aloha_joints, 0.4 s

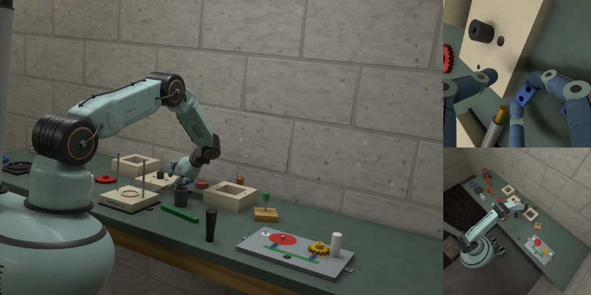R joints 3 61 68 -122 -55 -122, 640 136 42, 13 68 -72, -13 -71 -70, 39, tips 0 -34 146, 21 12 148, -22 12 148. Torso joints 289. Base. Camera -798 -892 606, 84 49 -23, 51 -86 7
[0.056, 1.062, 1.182, -2.129, -0.961, -2.133, 0.28, 0.000, -0.034, 0.146, 0.021, 0.012, 0.148, -0.022, 0.012, 0.148, 0.289, 0.000, 0.000, 0.000]

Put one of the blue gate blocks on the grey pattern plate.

[0.056, 1.028, 1.197, -2.141, -0.972, -2.114, 0.26, 0.000, -0.034, 0.147, 0.019, 0.011, 0.147, -0.020, 0.011, 0.147, 0.289, 0.000, 0.000, 0.000]
